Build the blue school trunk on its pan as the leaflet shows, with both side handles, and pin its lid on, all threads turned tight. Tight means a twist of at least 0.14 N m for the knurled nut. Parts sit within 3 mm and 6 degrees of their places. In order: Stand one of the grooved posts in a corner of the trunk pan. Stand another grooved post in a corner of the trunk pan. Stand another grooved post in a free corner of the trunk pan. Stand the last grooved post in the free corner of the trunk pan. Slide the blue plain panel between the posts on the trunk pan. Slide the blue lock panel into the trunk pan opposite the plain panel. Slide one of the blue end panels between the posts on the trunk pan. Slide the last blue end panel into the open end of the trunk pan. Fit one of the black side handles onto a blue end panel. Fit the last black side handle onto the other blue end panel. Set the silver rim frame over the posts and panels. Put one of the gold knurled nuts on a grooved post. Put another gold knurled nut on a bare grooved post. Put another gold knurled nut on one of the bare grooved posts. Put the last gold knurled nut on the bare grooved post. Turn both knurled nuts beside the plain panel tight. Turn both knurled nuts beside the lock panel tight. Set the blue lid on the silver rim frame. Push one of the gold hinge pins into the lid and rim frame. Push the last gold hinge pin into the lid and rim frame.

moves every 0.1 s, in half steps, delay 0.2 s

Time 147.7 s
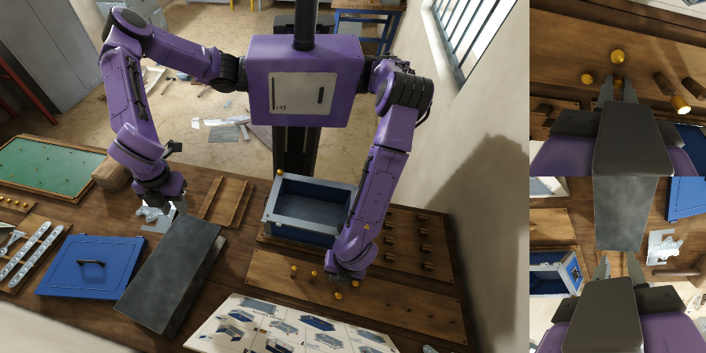C552 R441634331500600500400500509033e417561409 L546691306500600500403500525018e570580365

hold
L500480500
L501456502
L501418502500492500500
L502388508500484500500
L504366513500476500500
L507358523502472499500
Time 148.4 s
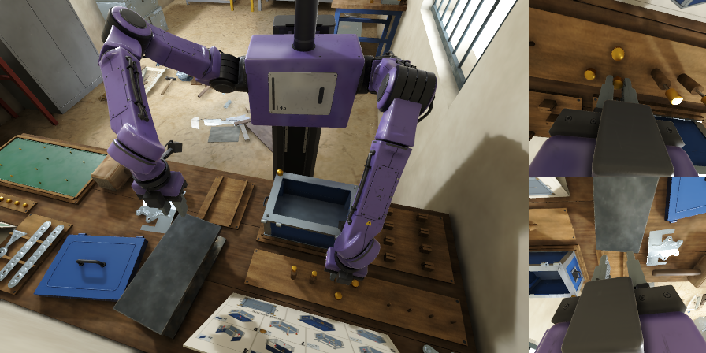C552 R441634331500600500400500509033e417561409 L546685306500600500403500524018e571576366

L512358534502466499500
L519364549502458499500
L528382571502448499500e516406587
L534410590502436499500
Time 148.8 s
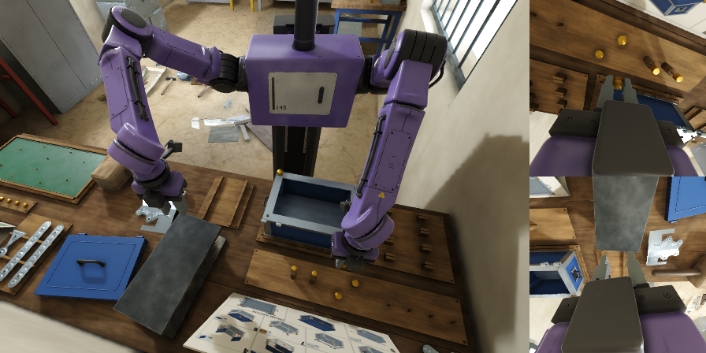C552 R441634331500600500400500509033e417561409 L547664309500600499401500510018e572562375

L535466594502424501500
L533518586502420501500
L524536558502438499500
L514528531502462499500
